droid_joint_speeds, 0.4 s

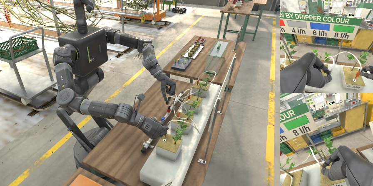R joints 65 43 -52 58 86 -39 42, 707 -311 223, 30 74 -60, 91 -42 -6, 0, tips 15 37 125, 17 53 126, 7 44 68, -10 41 61, -22 40 55. L joints 87 -1 -83 61 44 -58 108, 652 -148 274, 24 -59 -77, -93 -38 1, 0, tips 15 -36 125, 17 -53 126, 6 -44 68, -10 -41 61, -22 -40 55. Torso joints 335. Base. Camera 953 -1012 917, -40 73 -56, 88 47 -1

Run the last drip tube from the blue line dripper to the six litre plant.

[-0.04, 0.00, 0.01, 0.00, 0.01, 0.03, -0.03, 1.00, 0.000, 0.000, 0.000, 0.000, 0.000, 0.000, 0.000, 0.000, 0.000, 0.000, 0.000, 0.000, 0.000, 0.000, 0.000, 0.00, 0.00, 0.00, 0.00, 0.00, 0.00, 0.00, 1.00, 0.000, 0.000, 0.000, 0.000, 0.000, 0.000, 0.000, 0.000, 0.000, 0.000, 0.000, 0.000, 0.000, 0.000, 0.000, 0.000, 0.000, 0.000, 0.000]
